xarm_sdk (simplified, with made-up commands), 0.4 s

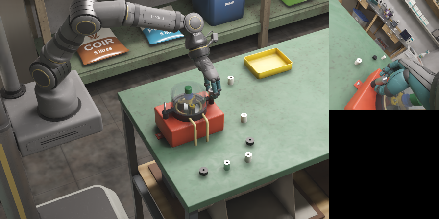R 482 -287 112, 0 0 -100, 0 -100 0, 25, tips 13 21 104, 20 58 106, 5 58 105. Base. Camera -146 -1448 1173, 29 70 -65, 91 -41 -5
arm.set_servo_cartesian([481.5, -287.1, 111.5, 179.9, -0.2, 0.0])
arm.set_gripper_position(260)
arm.move_thumb(12.7, 20.6, 104.2)
arm.move_index(19.8, 58.2, 105.5)
arm.move_middle(5.5, 57.5, 104.9)
base.move(0.0, 0.0, 0.0)

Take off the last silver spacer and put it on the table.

arm.set_servo_cartesian([481.5, -287.3, 111.2, 179.9, -0.2, 0.1])
arm.set_gripper_position(137)
arm.move_thumb(12.8, 26.2, 104.2)
arm.move_index(19.9, 49.5, 105.6)
arm.move_middle(5.5, 51.8, 105.0)
